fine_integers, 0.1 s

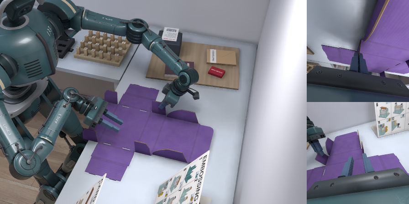R 436 -13 113, 88 14 -46, 16 -99 -1, 28. L 520 209 58, -47 -8 -88, 16 -99 1, 2. Base. Camera 942 -793 1170, -30 64 -71, 90 44 2
43611,-1268,11277,-25990,-2024,-15897,2800,52013,20929,5849,29950,2361,-7514,223,0,0,0

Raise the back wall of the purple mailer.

42214,-1826,10766,-25114,-1984,-17179,2800,52634,21249,6409,30420,2383,-5696,0,-3,-1,0
